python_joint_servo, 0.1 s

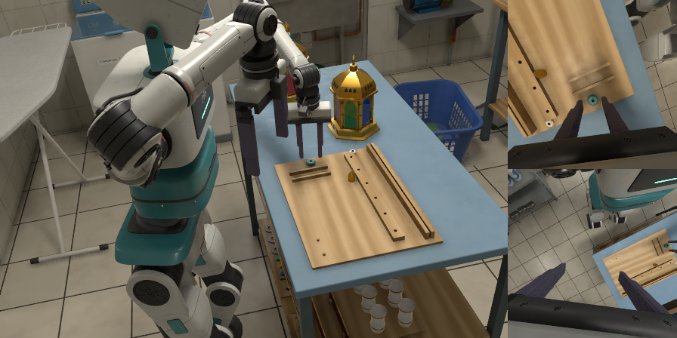R joints 155 48 -116 110 -43 100 -104, 320 -220 403, 0 0 -100, 32 95 0, 128. L joints 102 62 -121 121 -95 70 -30, 374 276 53, 0 0 -100, -100 -3 0, 45. Torso joints 390. Base. Camera 453 -1087 982, -15 80 -58, 99 11 -10
right.servo_j([2.712, 0.833, -2.026, 1.928, -0.745, 1.753, -1.816])
right.gripper.move(0.128)
left.servo_j([1.776, 1.079, -2.107, 2.107, -1.667, 1.214, -0.525])
left.gripper.move(0.045)
torso.move(0.390)
base.move(0.000, 0.000, 0.000)

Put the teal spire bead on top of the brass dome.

left.servo_j([1.763, 1.076, -2.111, 2.101, -1.679, 1.203, -0.520])
